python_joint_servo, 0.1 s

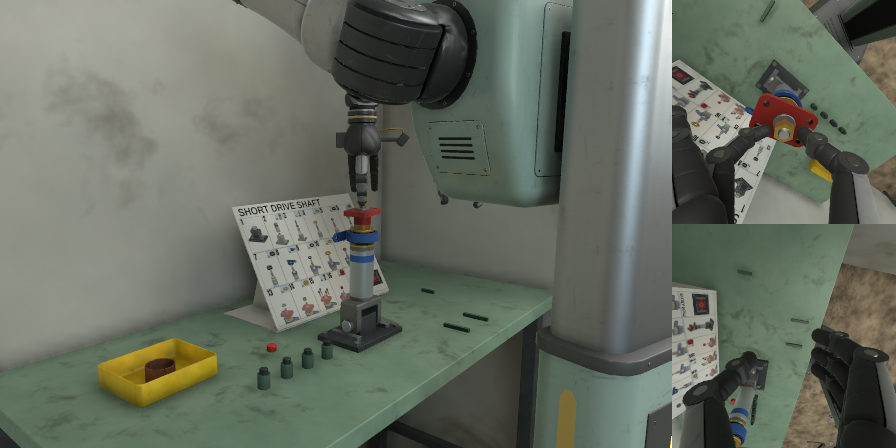R joints 132 53 -133 120 -72 17 -61, 457 -309 279, 0 0 -100, -85 -53 0, 63, tips 0 -41 144, 23 40 146, 0 40 146, -23 39 147. L joints 118 10 -107 106 -71 24 147, 451 -10 304, -2 0 -100, -79 62 1, 29, tips 0 24 145, 23 -102 129, 0 -23 147, -23 -101 131. Torso joints 751. Base. Camera -437 635 423, 83 -54 -16, -55 -84 0
right.servo_j([2.311, 0.928, -2.322, 2.095, -1.251, 0.294, -1.071])
right.gripper.move(0.063)
right.move_thumb(0.000, -0.041, 0.144)
right.move_index(0.023, 0.040, 0.146)
right.move_middle(0.000, 0.040, 0.146)
right.move_ring(-0.023, 0.039, 0.147)
left.servo_j([2.054, 0.176, -1.859, 1.844, -1.242, 0.422, 2.571])
left.gripper.move(0.029)
left.move_thumb(0.000, 0.024, 0.145)
left.move_index(0.023, -0.102, 0.129)
left.move_middle(0.000, -0.023, 0.147)
left.move_ring(-0.023, -0.101, 0.131)
torso.move(0.751)
base.move(0.000, 0.000, 0.000)

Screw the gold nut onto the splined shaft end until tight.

right.gripper.move(0.064)
right.move_thumb(0.000, -0.042, 0.145)
right.move_ring(-0.023, 0.040, 0.147)
left.gripper.move(0.021)
left.move_thumb(0.000, 0.019, 0.145)
left.move_middle(0.000, -0.018, 0.147)
left.move_ring(-0.023, -0.103, 0.129)
